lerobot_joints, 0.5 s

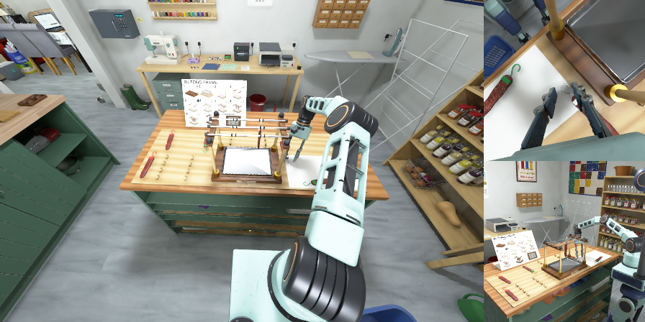R joints 25 70 29 52 -21 82 -156, 592 -109 65, -31 15 -94, 45 89 0, 39. Torso joints 446. Base. Camera -3 138 718, 65 2 -76, 3 -100 0
{"j1.pos": 25.2, "j2.pos": 69.9, "j3.pos": 28.5, "j4.pos": 52.5, "j5.pos": -21.3, "j6.pos": 82.0, "j7.pos": -156.0, "grip.pos": 28, "t1.pos": 445.6, "forward.pos": 0.0, "left.pos": 0.0, "turn_left.pos": 0.0}

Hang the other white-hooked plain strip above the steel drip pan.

{"j1.pos": 25.7, "j2.pos": 70.4, "j3.pos": 28.2, "j4.pos": 56.2, "j5.pos": -21.8, "j6.pos": 78.0, "j7.pos": -155.7, "grip.pos": 28, "t1.pos": 445.6, "forward.pos": 0.0, "left.pos": 0.1, "turn_left.pos": 0.0}
